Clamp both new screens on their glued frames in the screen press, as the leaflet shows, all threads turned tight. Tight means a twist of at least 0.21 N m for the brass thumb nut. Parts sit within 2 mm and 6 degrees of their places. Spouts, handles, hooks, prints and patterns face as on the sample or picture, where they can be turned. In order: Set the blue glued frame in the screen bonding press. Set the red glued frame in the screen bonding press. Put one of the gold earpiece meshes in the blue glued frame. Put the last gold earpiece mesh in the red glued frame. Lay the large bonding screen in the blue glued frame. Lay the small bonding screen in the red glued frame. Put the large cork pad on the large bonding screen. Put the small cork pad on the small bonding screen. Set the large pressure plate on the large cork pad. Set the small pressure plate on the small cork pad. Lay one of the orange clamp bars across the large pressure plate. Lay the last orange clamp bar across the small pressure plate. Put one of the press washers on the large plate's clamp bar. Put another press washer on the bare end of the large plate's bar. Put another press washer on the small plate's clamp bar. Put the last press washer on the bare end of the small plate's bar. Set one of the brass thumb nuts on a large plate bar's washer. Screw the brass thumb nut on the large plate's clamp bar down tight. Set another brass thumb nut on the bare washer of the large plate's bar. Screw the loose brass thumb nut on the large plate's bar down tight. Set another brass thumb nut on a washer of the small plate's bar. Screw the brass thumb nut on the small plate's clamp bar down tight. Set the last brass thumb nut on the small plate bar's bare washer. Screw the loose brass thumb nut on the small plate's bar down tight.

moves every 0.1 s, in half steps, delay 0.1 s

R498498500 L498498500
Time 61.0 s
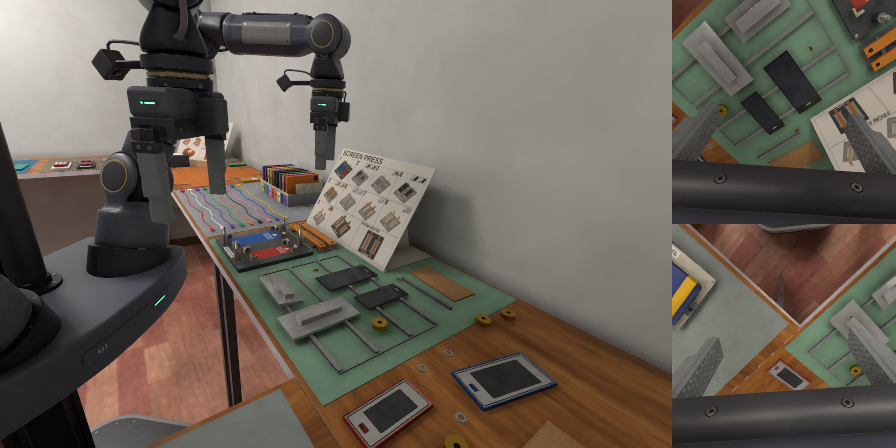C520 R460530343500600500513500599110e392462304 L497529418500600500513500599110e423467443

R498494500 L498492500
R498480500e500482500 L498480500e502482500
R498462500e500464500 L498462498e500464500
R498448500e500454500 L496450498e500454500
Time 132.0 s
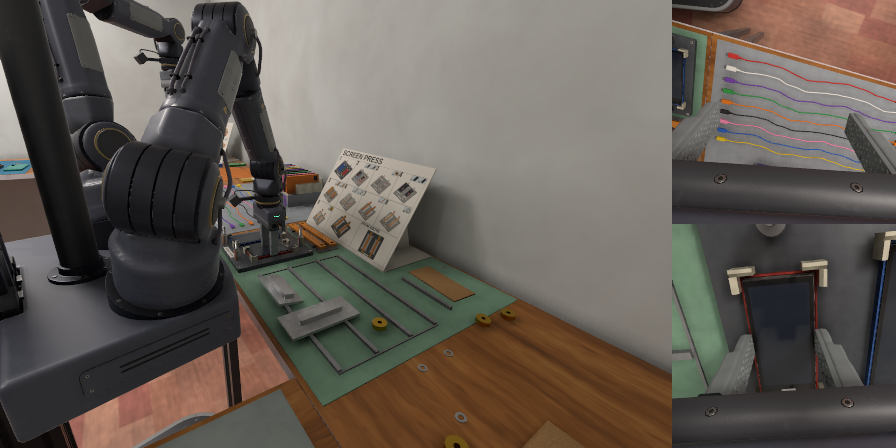C520 R459597452500600500444500583053e451472410 L377513513500600500430500571110e359448437

hold
R500500498500500502510
R500500498500500502508
hold
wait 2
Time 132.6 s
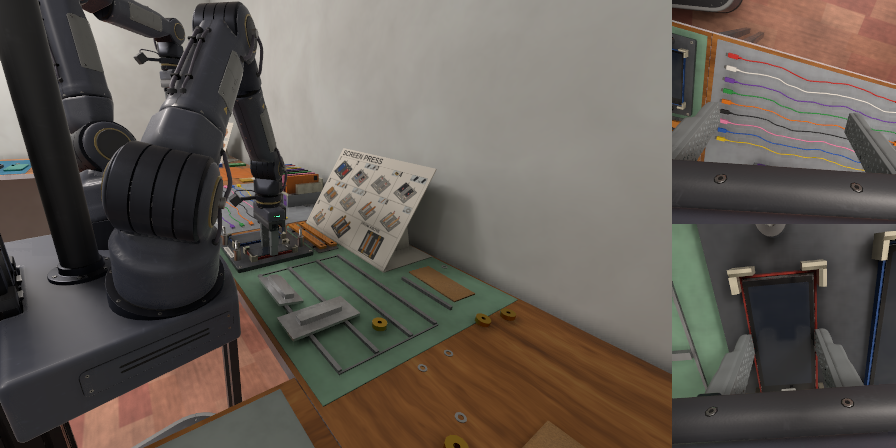C520 R459597452499600500444500583060e452472410 L377513513500600500430500571110e359448437

R500498498500500500500
hold
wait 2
R500486496
R502472496500500500524
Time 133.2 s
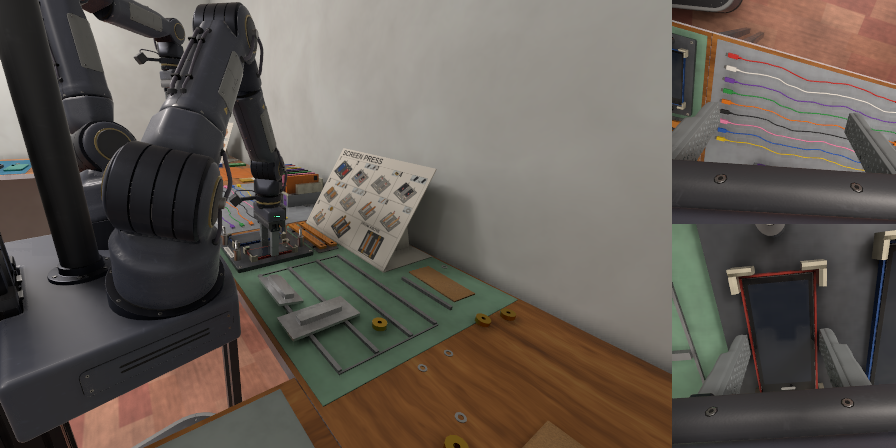C520 R459597452499600500444500583061e452472410 L377513513500600500430500571110e359448437

R512452491500498500500
R525438487500494500500
R551442475500488500500
R572462464500482500500
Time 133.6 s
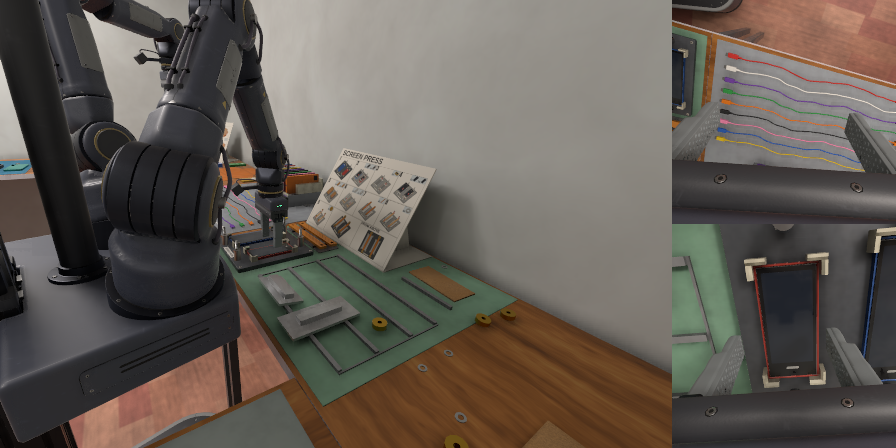C520 R461588450499600500442500582079e453466404 L377513513500600500430500571110e359448437

R594482455500472500500
R604498451500464500500
R608506450500460500500
R608508454500458498500
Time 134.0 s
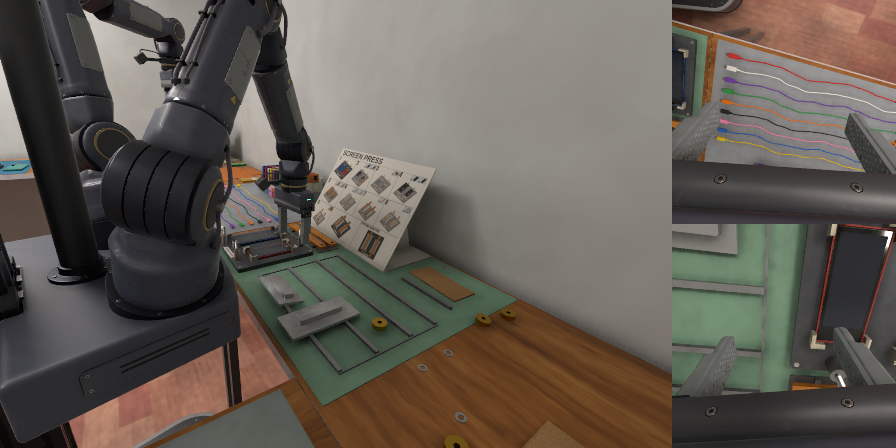C520 R480583442499600500428500569085e467462396 L377513513500600500430500571110e359448437

R610508456500454498500
R612508458500450500500
R612508462500448500500
R612508464500448498500
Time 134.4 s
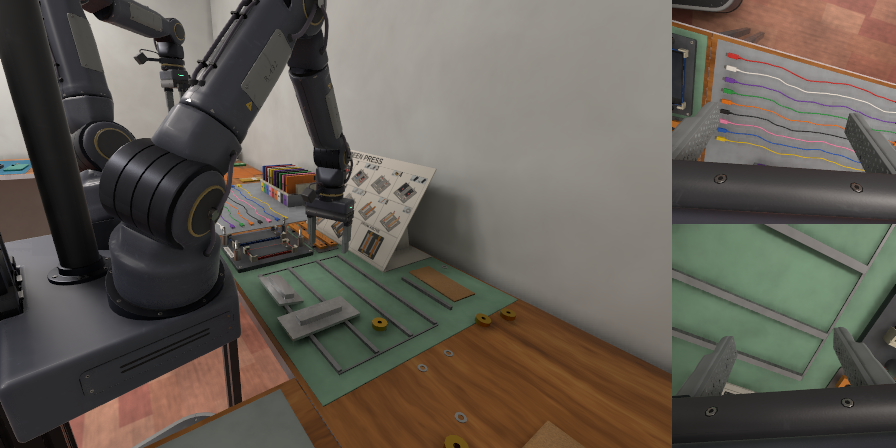C520 R503585433499600499409500541085e485464389 L377513513500600500430500571110e359448437

R614506466502448498500
R615506468502448500500
R613508472500450500500
R615510474500450500500
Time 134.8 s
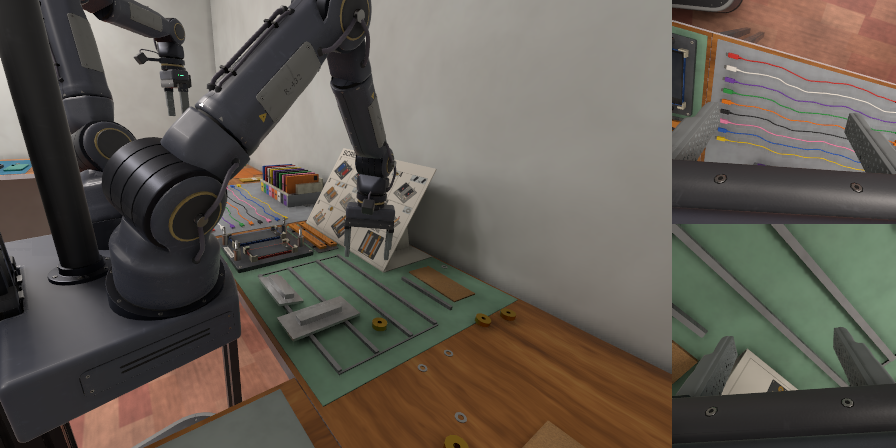C520 R527587426500600500400500505085e500469381 L377513513500600500430500571110e359448437

R615508478502454500500
R617508478502456498500
R613508482500460498500
R609510486500466500500
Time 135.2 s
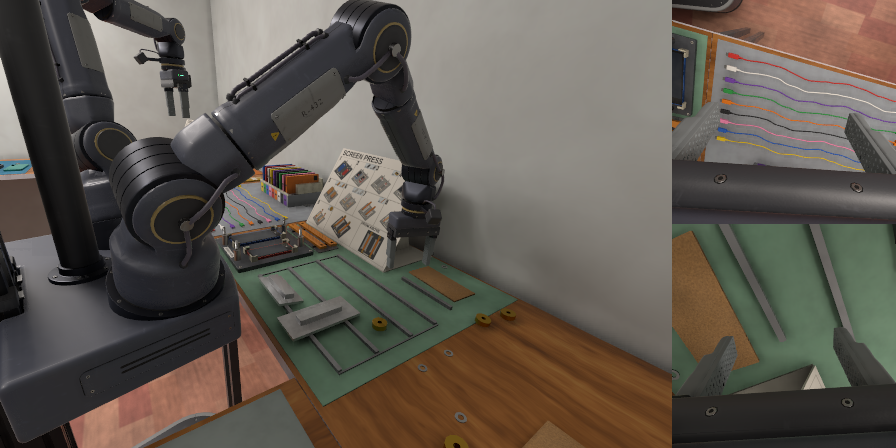C520 R552589421500600500405500470085e513480374 L377513513500600500430500571110e359448437

R598518489500474500500
R578526490502480498500
R546526494502488498500
R522522497
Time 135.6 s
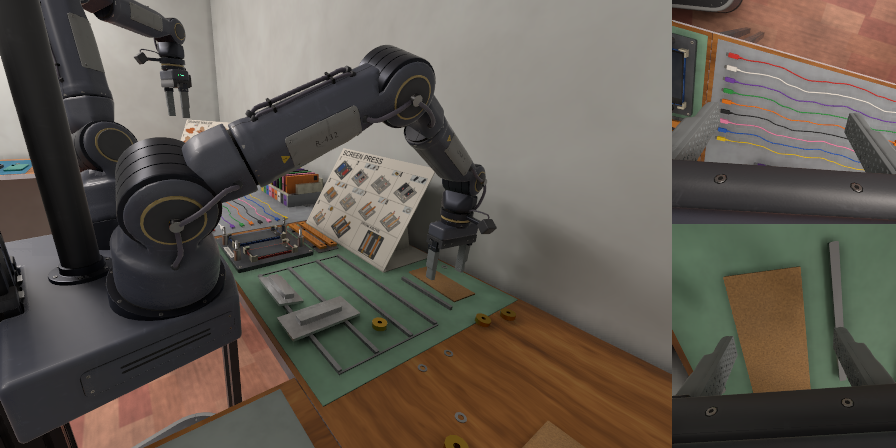C520 R573593418499600500413499451085e522494373 L377513513500600500430500571110e359448437

R506512500
hold
hold
hold
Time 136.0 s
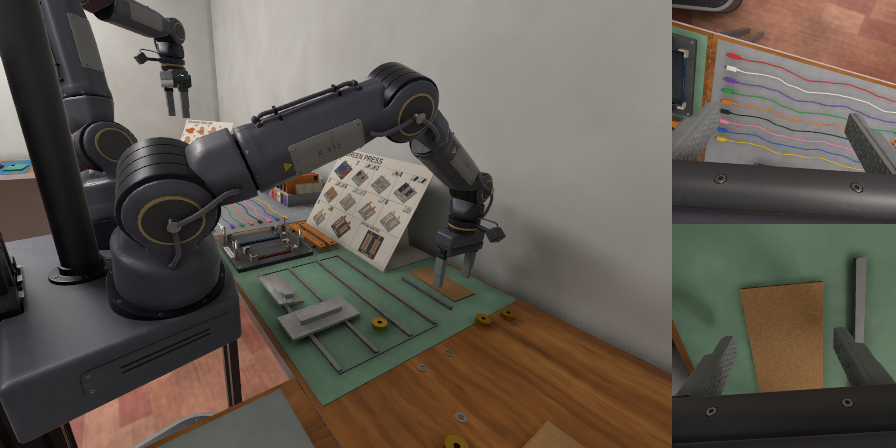C520 R576596418500600500414500450085e524498374 L377513513500600500430500571110e359448437

hold
hold
R498498500
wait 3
R494504502
R492510506
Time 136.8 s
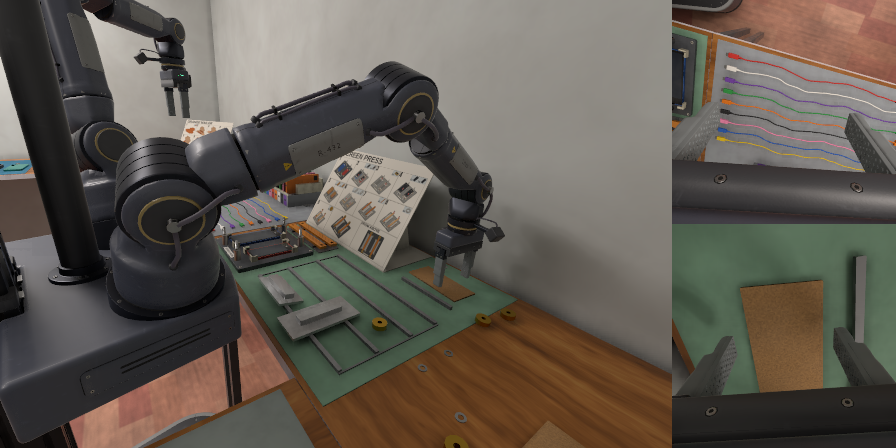C520 R575596418500600500414500450085e524497374 L377513513500600500430500571110e359448437

R490518509
R492520508
R494518504
R498512500
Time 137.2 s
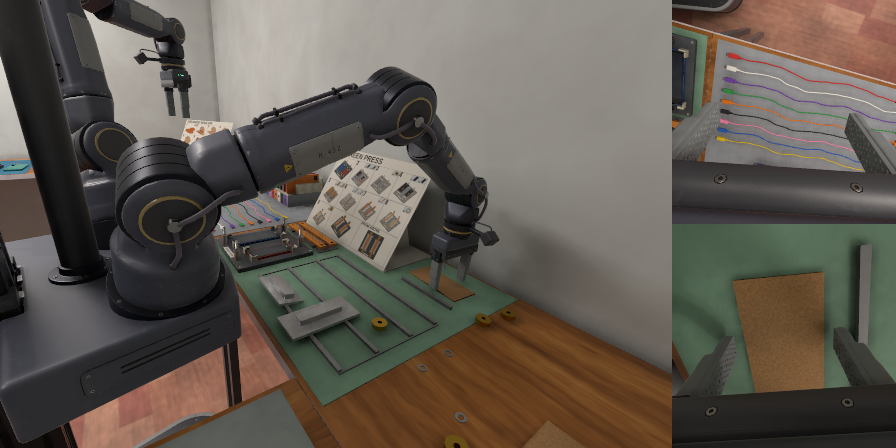C520 R574599420500600500414500450085e524499375 L377513513500600500430500571110e359448437

R500506498
hold
hold
R498498498500500500484
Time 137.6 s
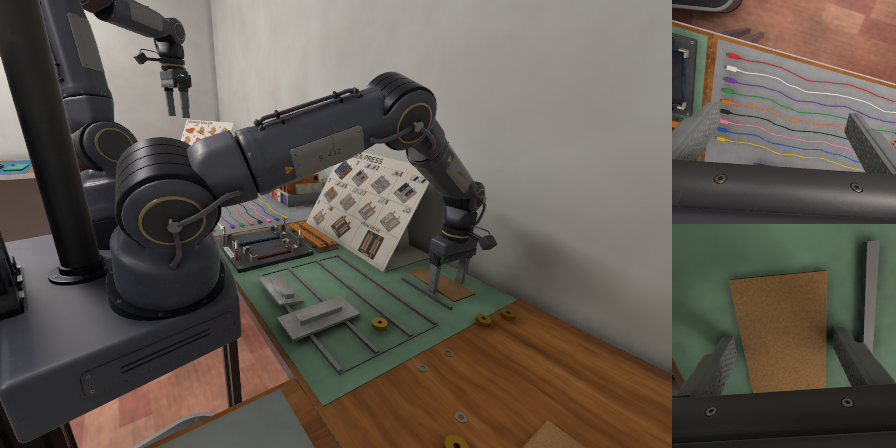C520 R574601420500600500414500450085e524500376 L377513513500600500430500571110e359448437

hold
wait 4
R500498498500500500495
hold
hold
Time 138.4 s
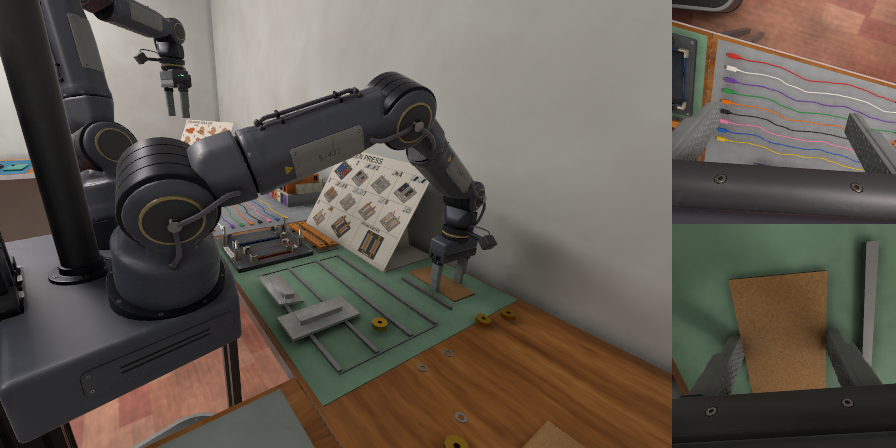C520 R574601420500600500414500450071e524500376 L377513513500600500430500571110e359448437

hold
R498486500
R498470498
R496448494
R489436489500502500500
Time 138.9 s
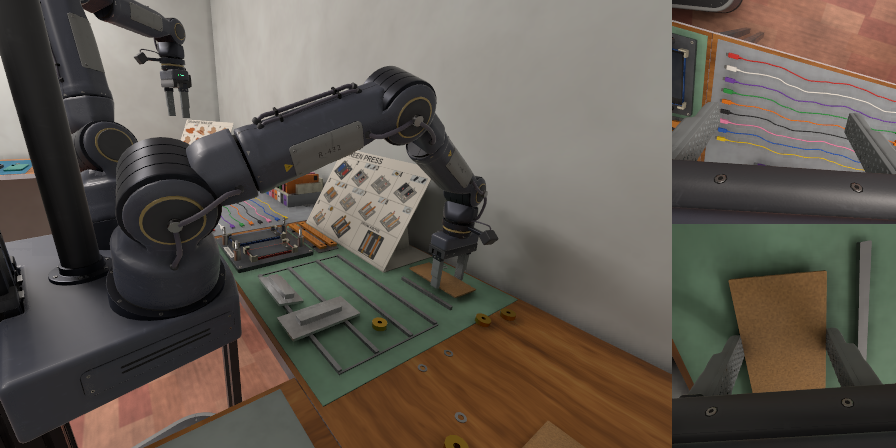C520 R574597420500600500414500450071e524499375 L377513513500600500430500571110e359448437

R474444469500506500500
R453464450500510500500
R429482440500516500500
R407490445500522502500
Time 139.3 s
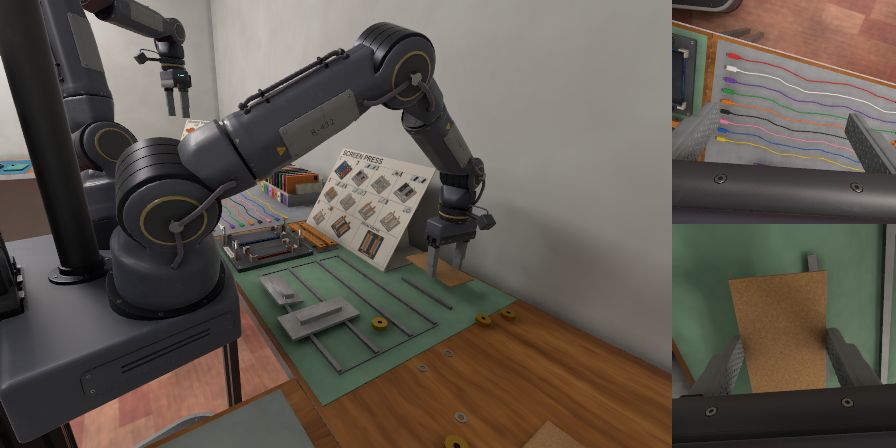C520 R567588413501600500411501455071e520486370 L377513513500600500430500571110e359448437

R390492462498528502500e451432486
R383492482498530502500e446438503
R378492502500532500500
R381492518500534500500
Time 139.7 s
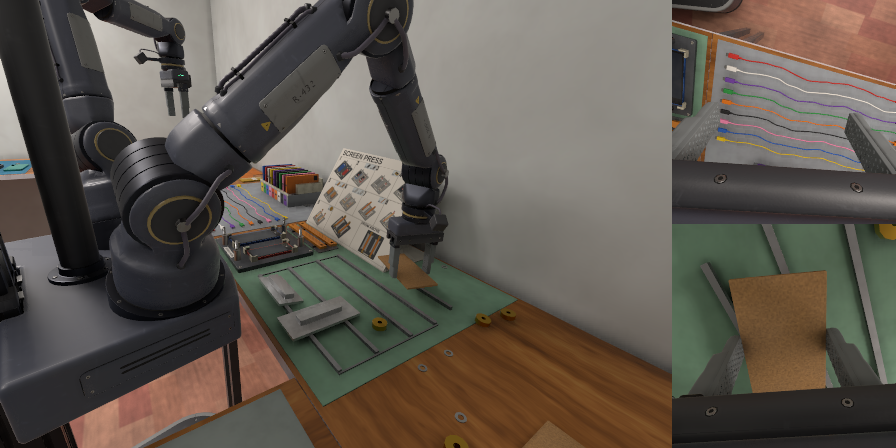C520 R544586406500600500404500474071e510471366 L377513513500600500430500571110e359448437

R381492532500536502500
R388492540500536502500
R388492548500540502500
R391492552500540500500
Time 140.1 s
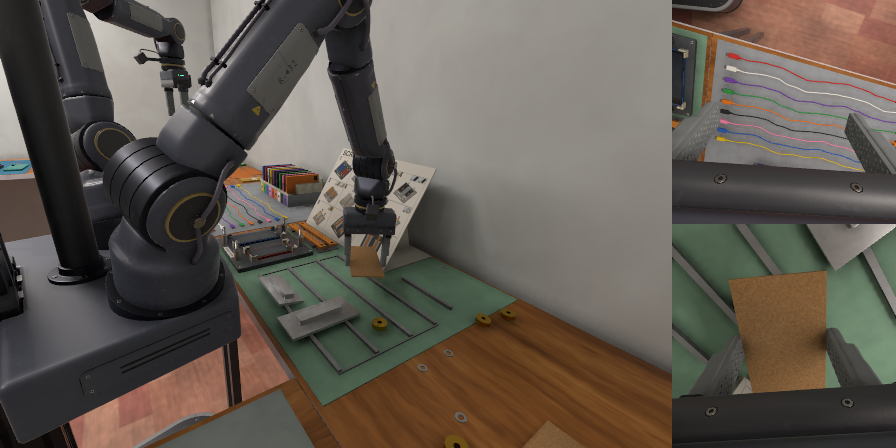C520 R519585414500600500400500500071e498463372 L377513513500600500430500571110e359448437

R393492558500540500500
R397490561500540500500
R399492563500540502500
R399492565500542502500
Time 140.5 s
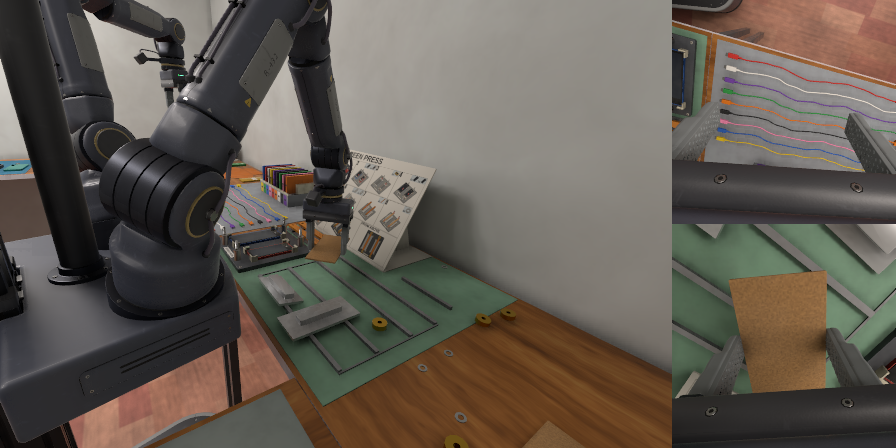C520 R497583427500600500404500529071e484460383 L377513513500600500430500571110e359448437

R403492565500540500500
R403490569502538500500
R402492571502536500500
R404492573500536502500
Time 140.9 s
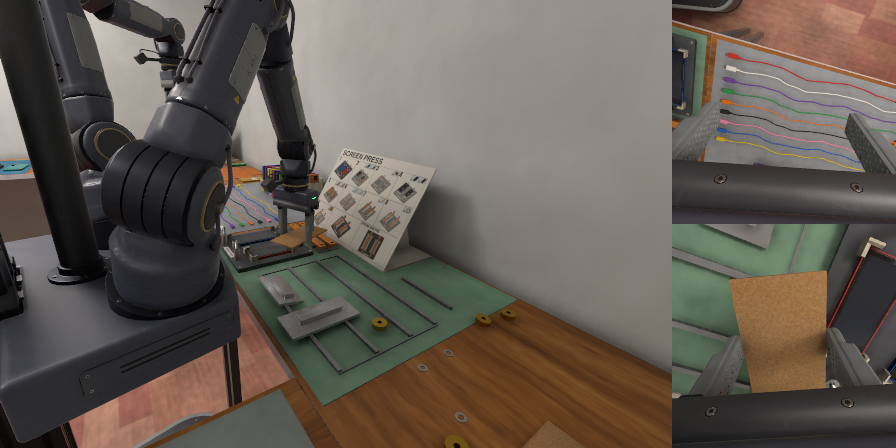C520 R476581442500600500417500556071e469461394 L377513513500600500430500571110e359448437

R410492573500534502500
R410492573502530500500
R412492573502526500500
R414492571502524500500
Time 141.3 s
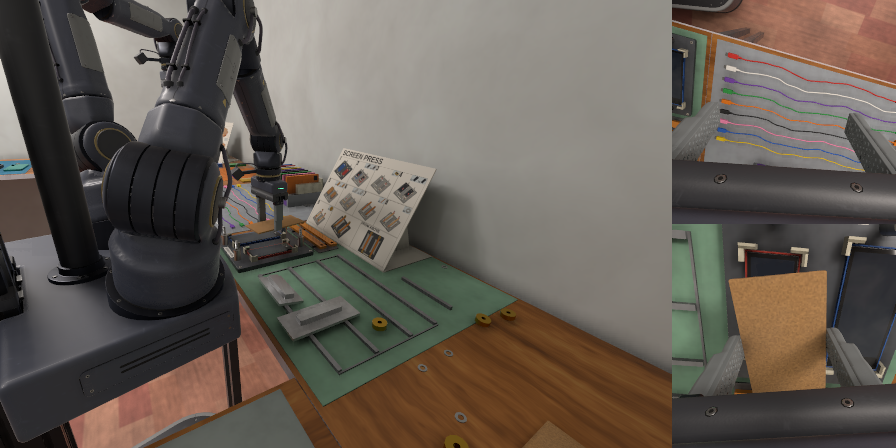C520 R456580459500600500432501574071e453465403 L377513513500600500430500571110e359448437

R423500564502520500500
R437512553502516500500
R460536534500510502500
R481554515
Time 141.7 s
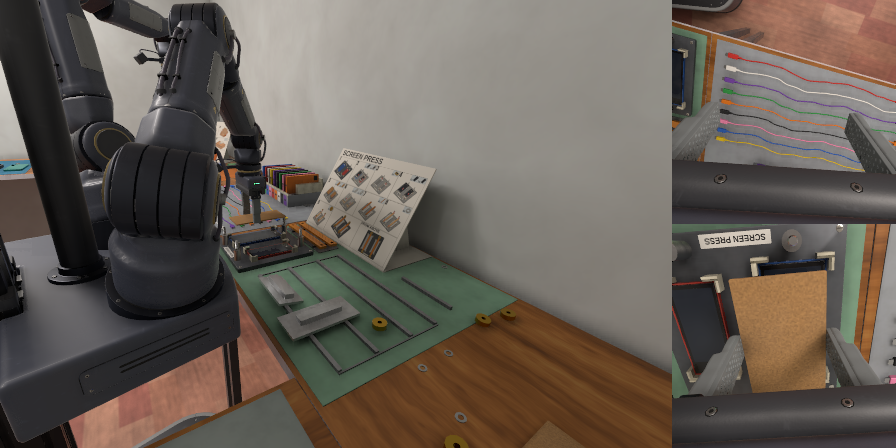C520 R441582472501600500443500582071e441473410 L377513513500600500430500571110e359448437

R494552504
R500534500502500500500
R500516498
hold
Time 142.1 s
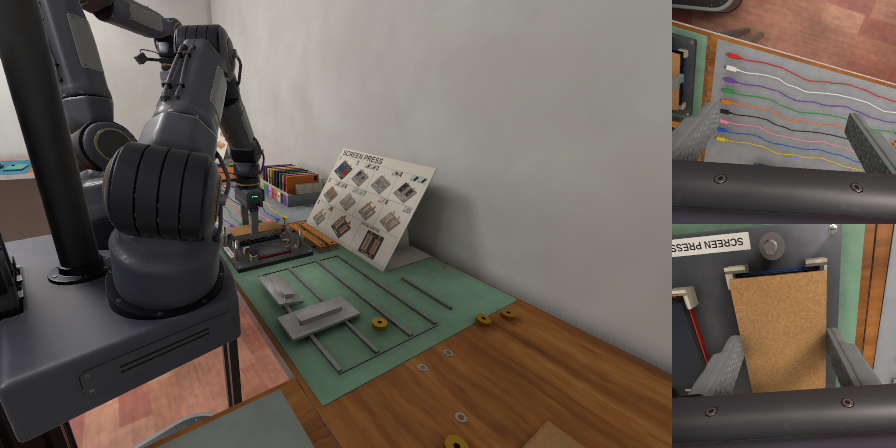C520 R440591473500600500444500583071e440480415 L377513513500600500430500571110e359448437

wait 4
R502498496
hold
R502498496
hold
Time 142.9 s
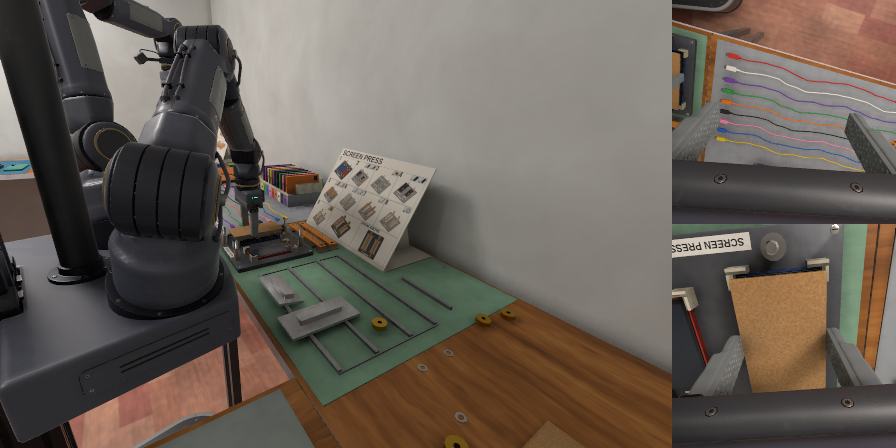C520 R440591473500600500444500583071e440480415 L377513513500600500430500571110e359448437

hold
R500510498
R500522496
R500524496
R500518498
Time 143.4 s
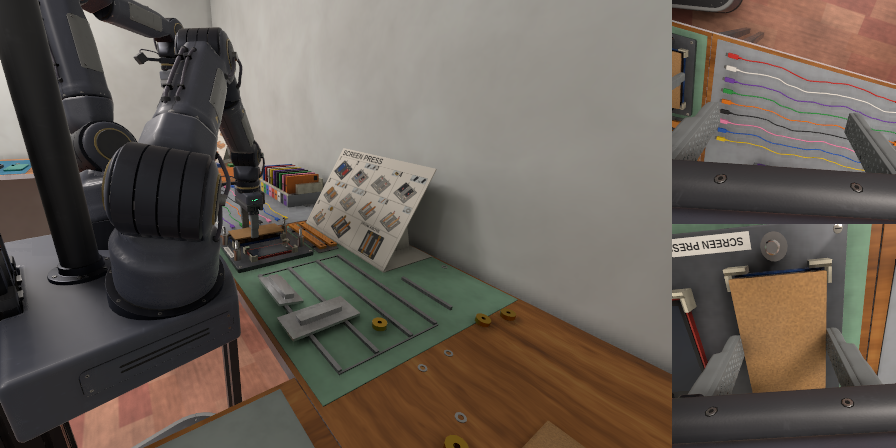C520 R440594473500600500444500583071e440481416 L377513513500600500430500571110e359448437

hold
R500502498
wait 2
R500498496500500500510
R500498498500500500508e492502500
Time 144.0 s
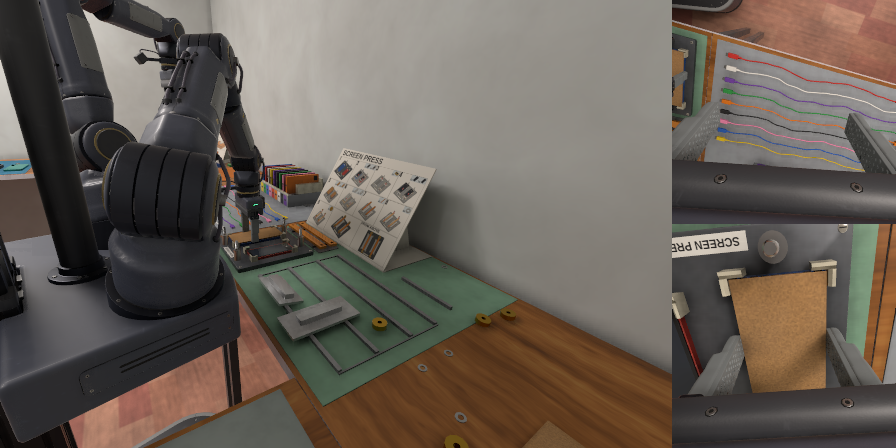C520 R440596473500600500444500583071e440483417 L377513513500600500430500571110e359448437

R500498498
hold
hold
hold
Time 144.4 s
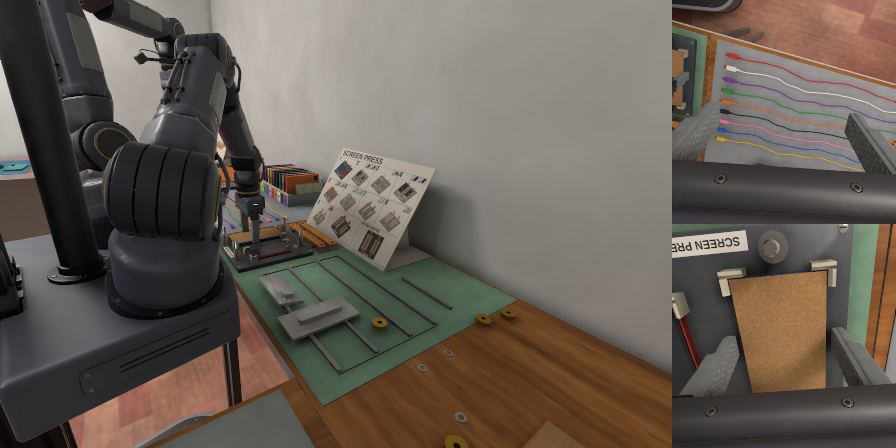C520 R440596473500600500444500583079e439483417 L377513513500600500430500571110e359448437

hold
hold
R502486496
R504470494500500500491
R509450486
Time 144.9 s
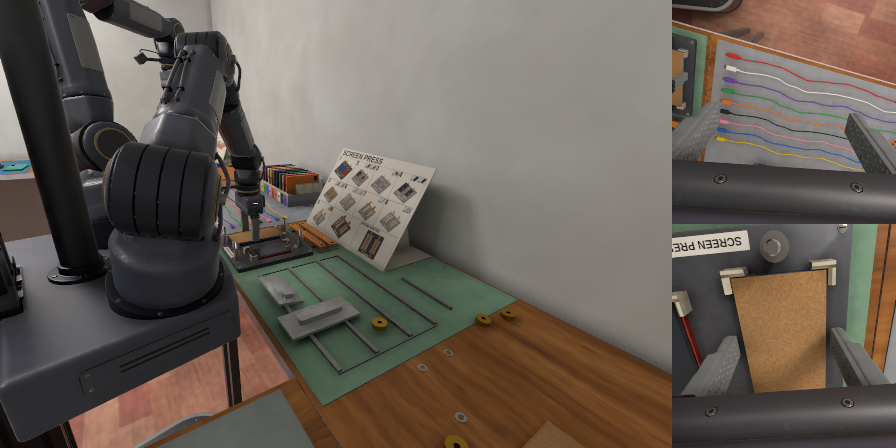C520 R440595473500600500444500583073e439482416 L377513513500600500430500571110e359448437

R521436473
R541442450
R558460429
R570484414
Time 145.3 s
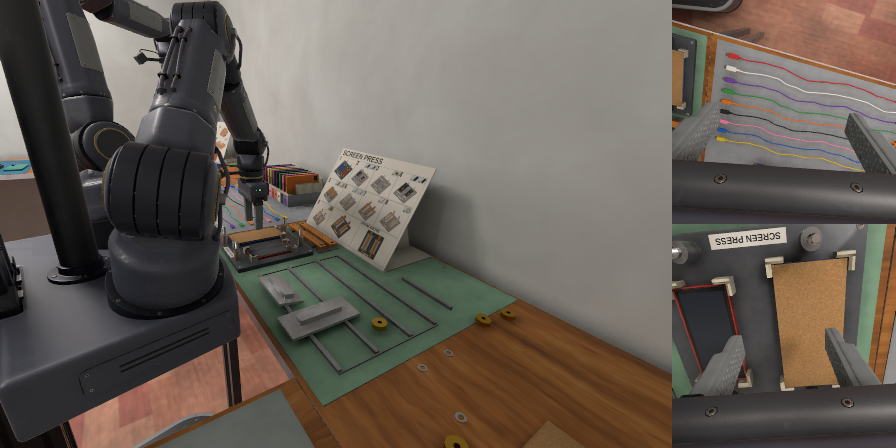C520 R446583465500600500444500583070e442472409 L377513513500600500430500571110e359448437

R575498408
R579504404
R577504404
R577504404
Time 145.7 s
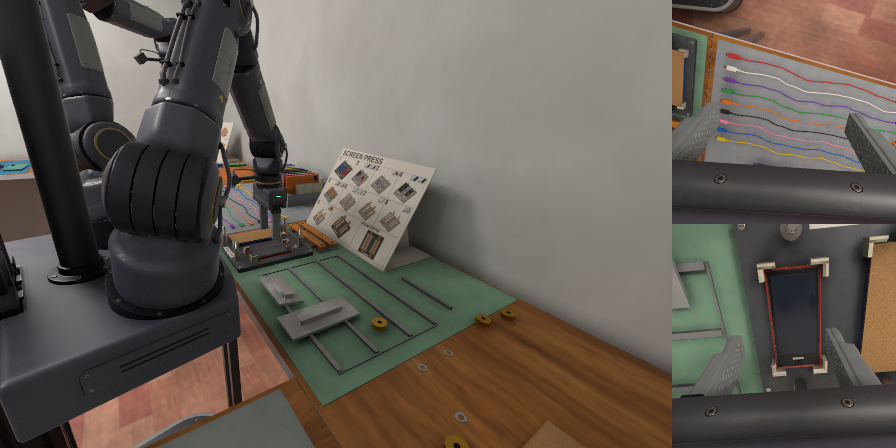C520 R462583446500600500444500583070e452463400 L377513513500600500430500571110e359448437

R579504404
R579504404
R579504404
R577504406
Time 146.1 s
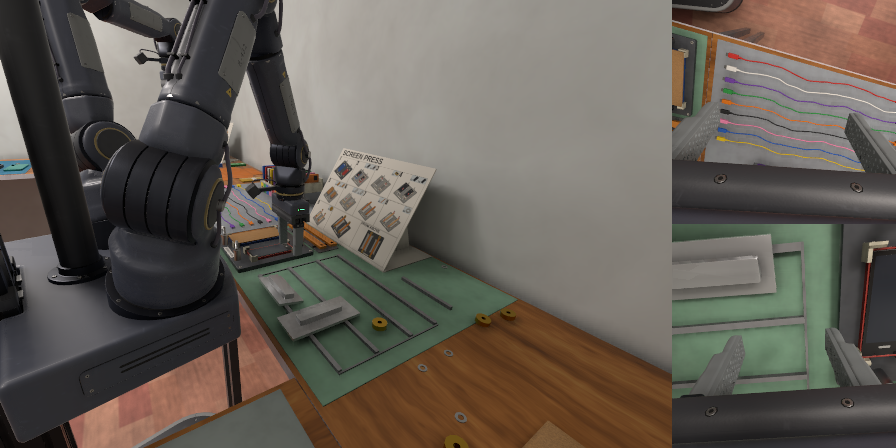C520 R478584426500600500444500583070e464457391 L377513513500600500430500571110e359448437

R579504406
R579504404
R577504406
R575506406
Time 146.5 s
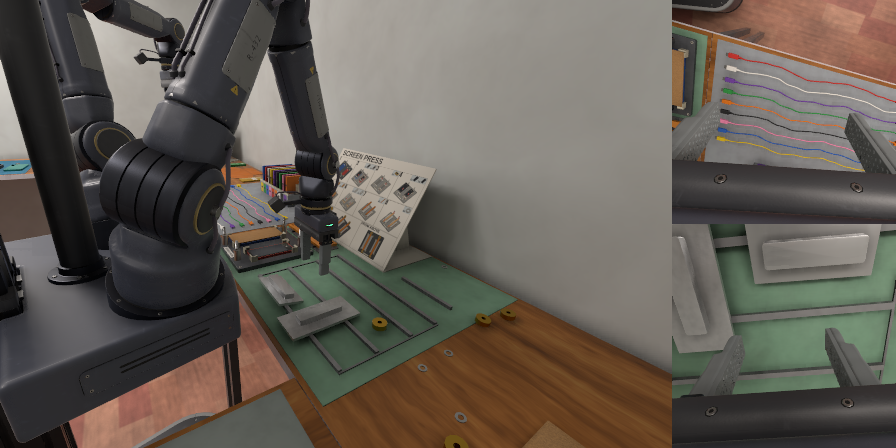C520 R495585406500600500444500583070e477455380 L377513513500600500430500571110e359448437

R577506406
R575504406
R577504408
R575504408
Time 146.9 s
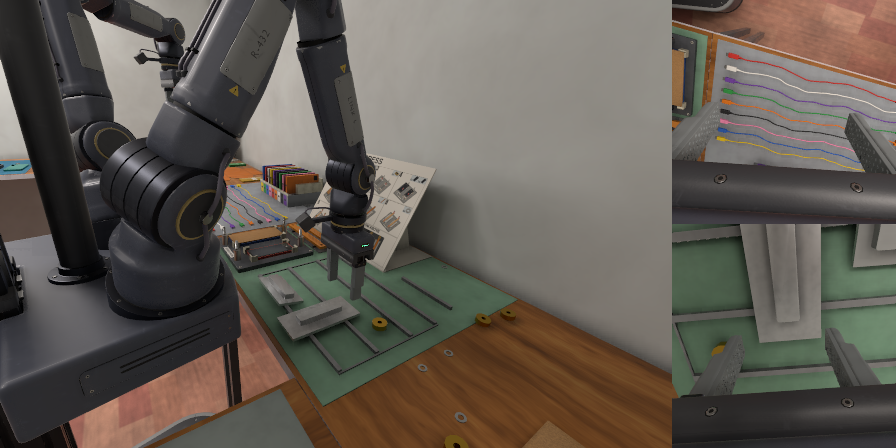C520 R511586386500600500444500583070e488455367 L377513513500600500430500571110e359448437

R577504406500498500500
R577504406
R577504406
R575504408
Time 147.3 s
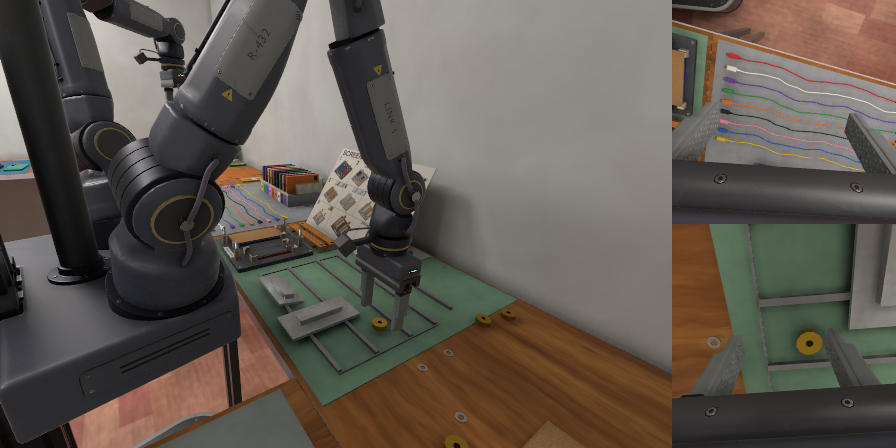C520 R527587366499600500443499582070e497457353 L377513513500600500430500571110e359448437

R577504406
R577506406
R577506404
R577504404
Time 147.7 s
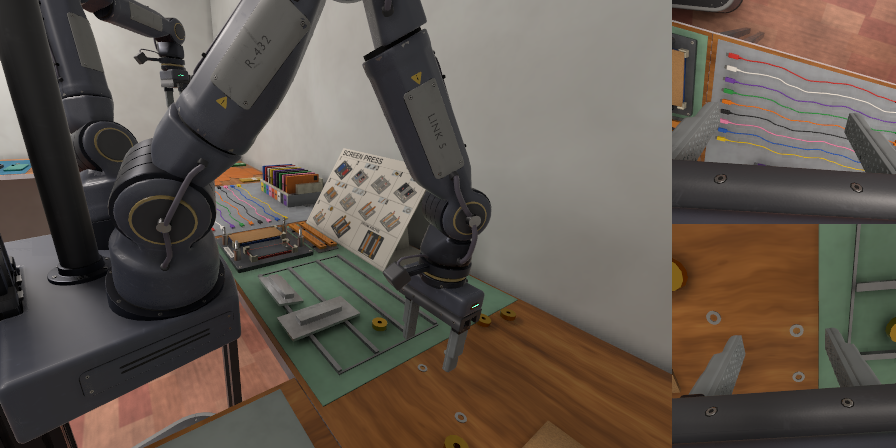C520 R544589346499600500443499582070e503462342 L377513513500600500430500571110e359448437

R577504406
R575504410500500498500
R575508408
R564516419
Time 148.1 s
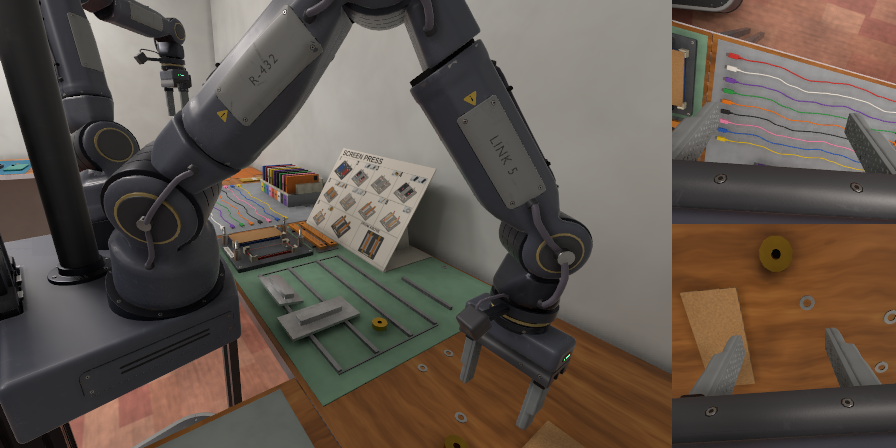C520 R561590326500600500443500582070e510470334 L377513513500600500430500571110e359448437

R553524435
R532528458
R515526479
R504514494
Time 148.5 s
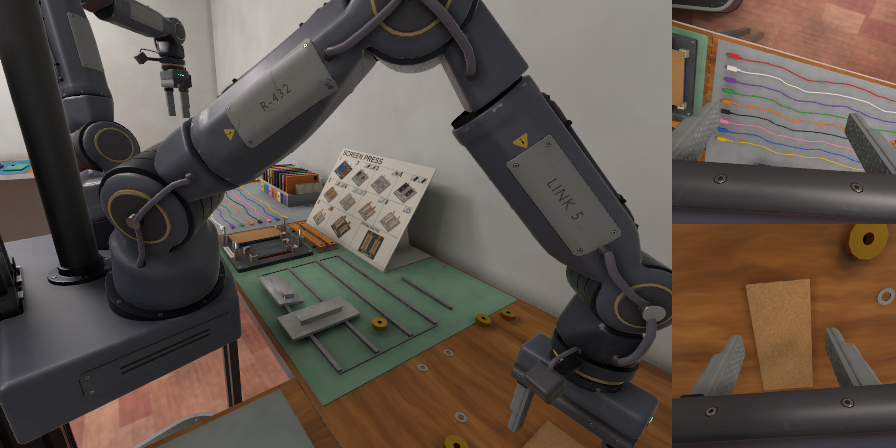C520 R570595314499600500443499582070e517479328 L378513513500600500430500571110e359448437

R500502500
hold
hold
hold
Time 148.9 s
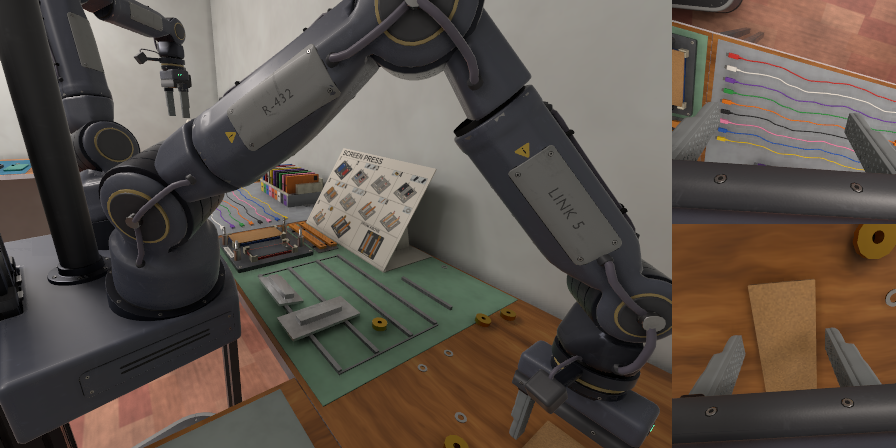C520 R570596314500600500443500582070e518481327 L377513513500600500430500571110e359448437

hold
hold
R496498502
hold
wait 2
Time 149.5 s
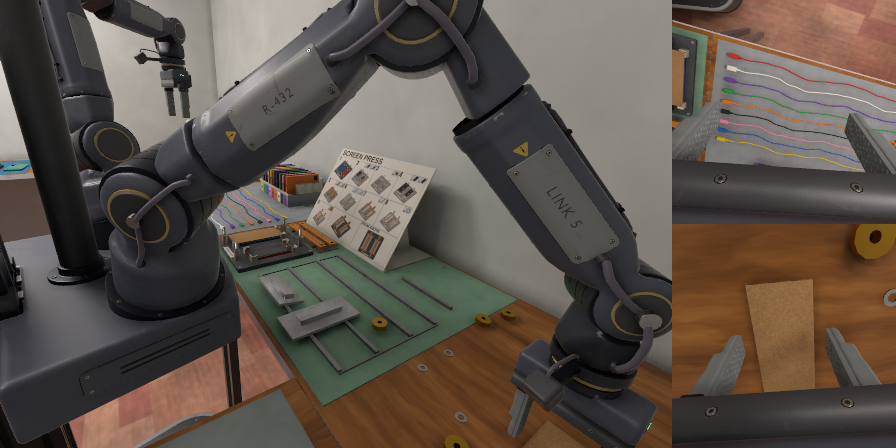C520 R570596314500600500443500582070e518481328 L377513513500600500430500571110e359448437

R504510502
R508522506
R506526506
R502520504
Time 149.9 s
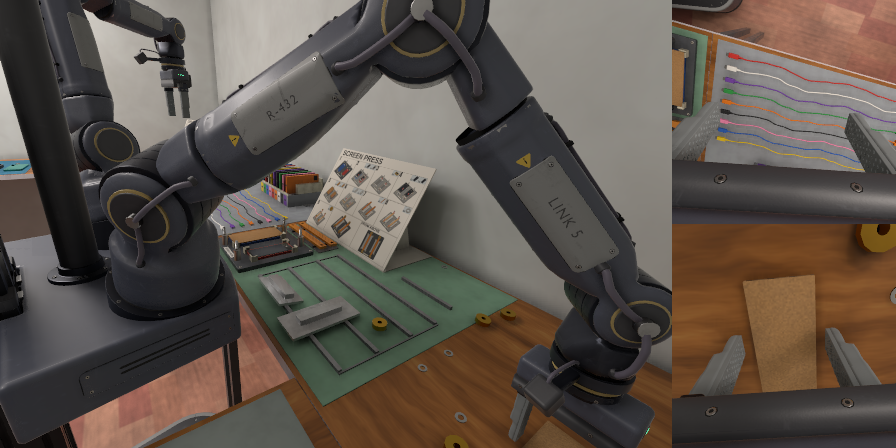C520 R572600315500600500443500582070e519483328 L377513513500600500430500571110e359448437

R498512500
hold
hold
R500498500500500500484
hold
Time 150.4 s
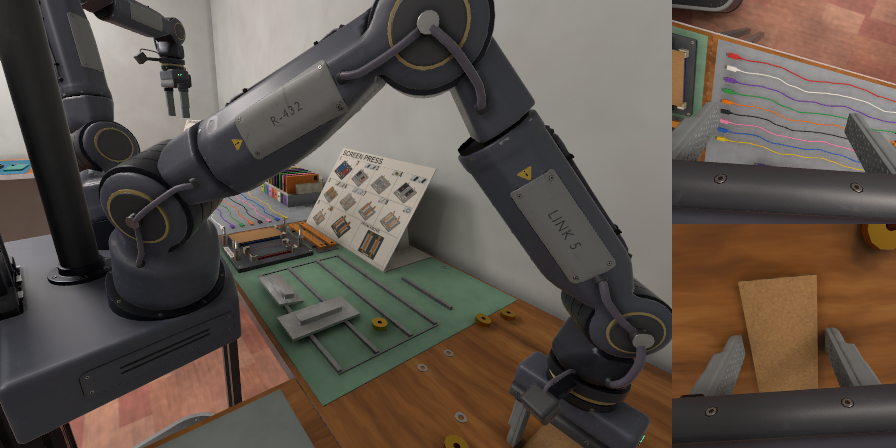C520 R572602315500600500443500582070e521485328 L377513513500600500430500571110e359448437

R498498500
hold
hold
hold
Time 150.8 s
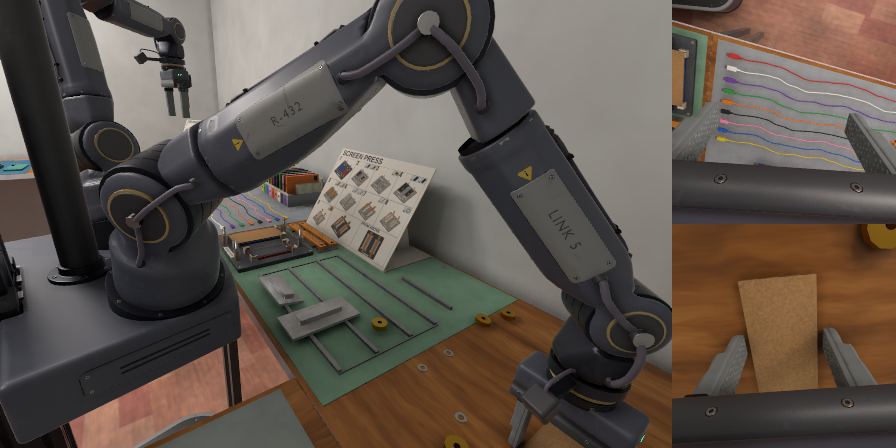C520 R572602316500600500443500582059e521485328 L377513513500600500430500571110e359448437

hold
hold
R498486500500500500495
R496472504
R485454517
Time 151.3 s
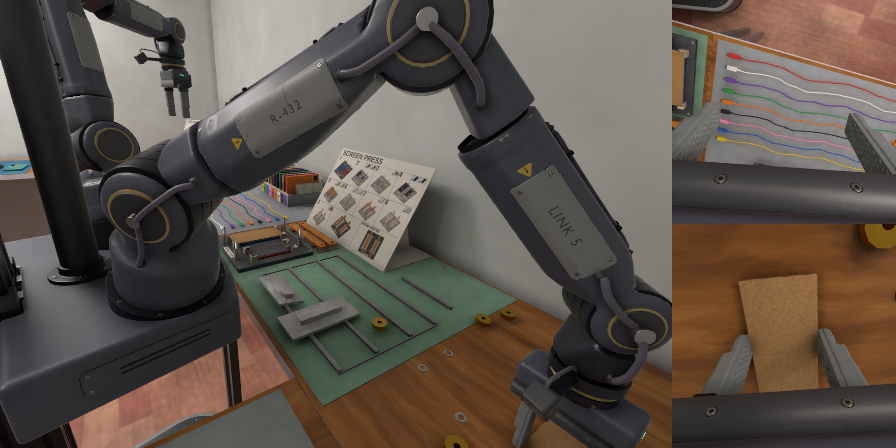C520 R572600316500600500443500582057e520484328 L377513513500600500430500571110e359448437

R468444532
R449450557
R432466576
R422482588
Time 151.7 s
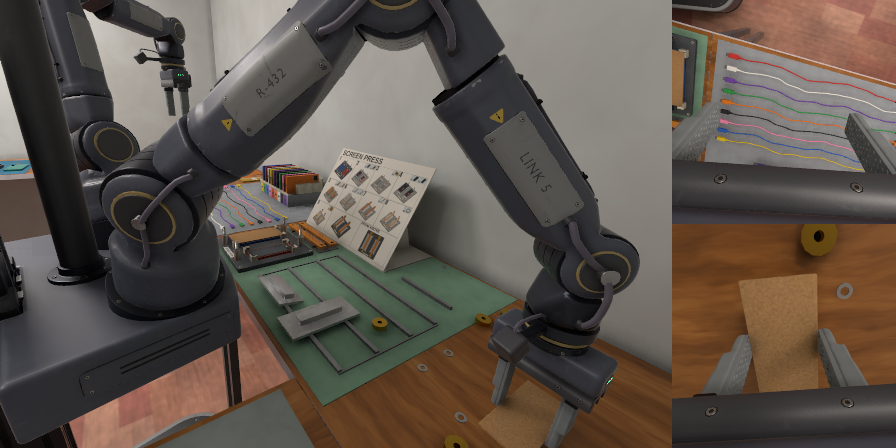C520 R564590325500600500443500582057e514474331 L377513513500600500430500571110e359448437

R421490590
R421492590
R421492590
R420492588
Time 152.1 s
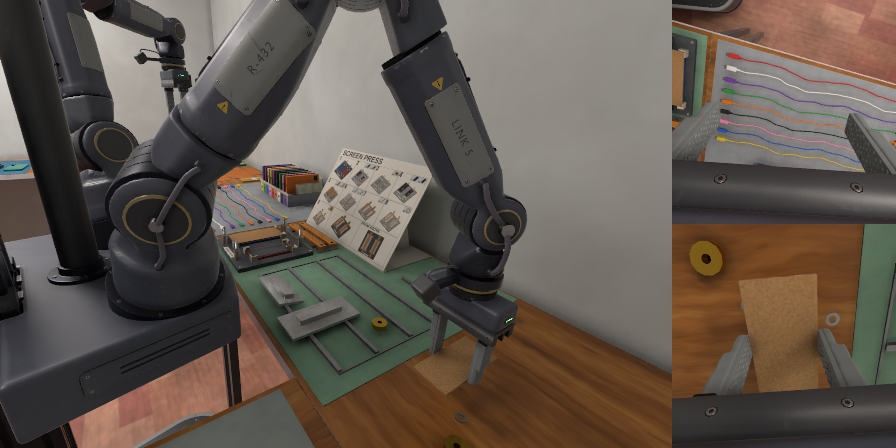C520 R548588345500600500443500582057e506465339 L377513513500600500430500571110e359448437

R422494588
R421494590e469478554
R421492590
R421492590
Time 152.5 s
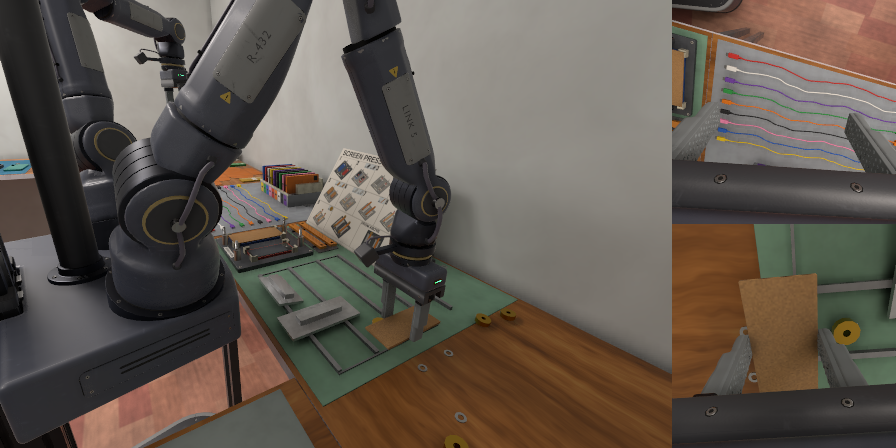C520 R531587364500600500443500582057e500459349 L377513513500600500430500571110e359448437

R421492590
R423494590
R423494590
R421492590
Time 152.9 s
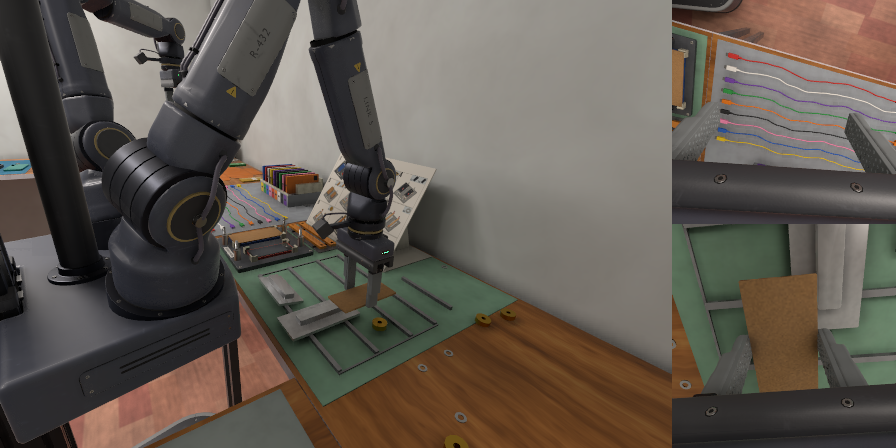C520 R515586384500600500443500582057e492456361 L377513513500600500430500571110e359448437

R422492588
R422494588
R422494588
R422492588
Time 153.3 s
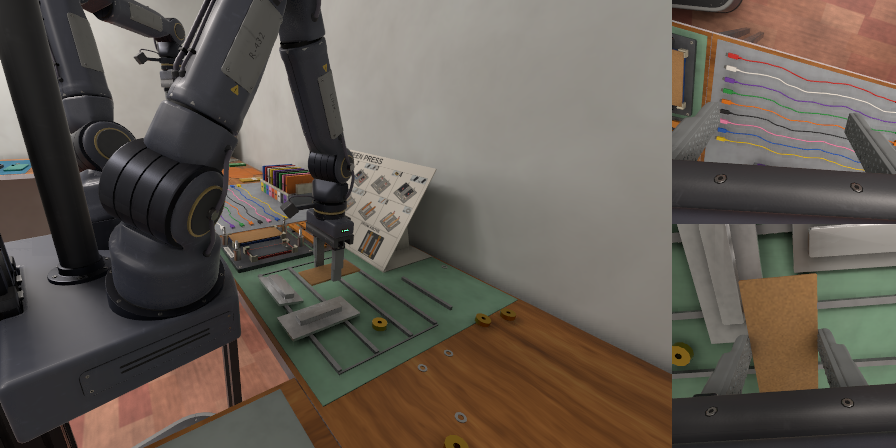C520 R498584403500600500443500582057e482455374 L377513513500600500430500571110e359448437

R423492590
R423492590502502500500
R424494586
R422494588
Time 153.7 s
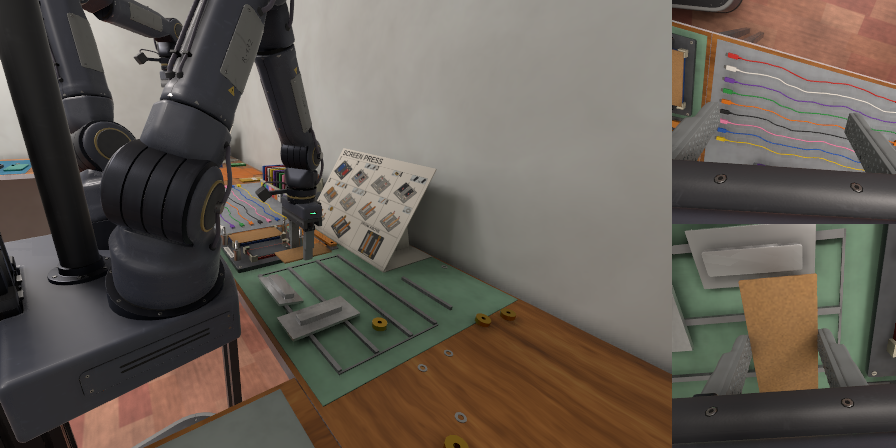C520 R482583423500600500444500583057e470456386 L377513513500600500430500571110e359448437

R422494588
R424496586
R426504584
R441524567
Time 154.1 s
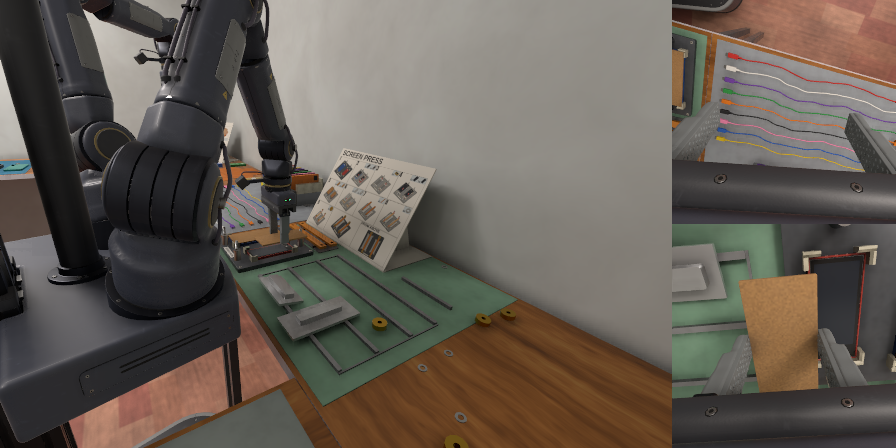C520 R466582442501600500444500583057e458460396 L377513513500600500430500571110e359448437

R457540550
R479540523
R492530506
R500516500
